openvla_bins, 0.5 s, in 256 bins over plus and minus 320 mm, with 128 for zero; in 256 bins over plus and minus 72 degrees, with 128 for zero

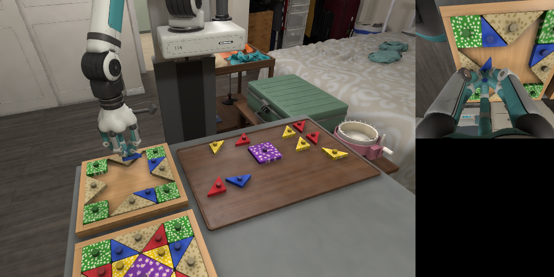R -240 34 747, 4 81 58, -61 48 -63, 9, tips 0 -13 147, 13 -4 146, 7 10 146, -7 10 146, -11 -4 147. Base. Camera 537, -4 -82 -58

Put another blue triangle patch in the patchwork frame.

109 132 130 128 129 128 0 128 128 128 128 128 128 128 128 128 128 128 128 128 128 128 128 128 128
